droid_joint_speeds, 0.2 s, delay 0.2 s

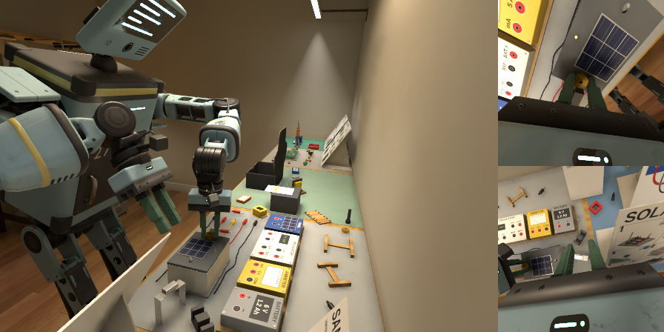R joints 82 66 -56 136 -123 91 62, 452 -291 243, 56 -4 -83, 0 -100 5, 27. L joints 110 1 -107 85 -88 73 9, 439 -64 97, 0 -1 -100, -96 -26 0, 24. Torso joints 462. Base. Camera 718 -717 505, -25 93 -29, 96 27 5

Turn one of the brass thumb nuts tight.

[0.00, 0.00, 0.00, 0.00, 0.00, 0.01, 0.00, 0.76, -0.02, 0.03, 0.04, 0.03, -0.03, 0.01, -2.08, 1.00, 0.000, 0.000, 0.000, 0.00]
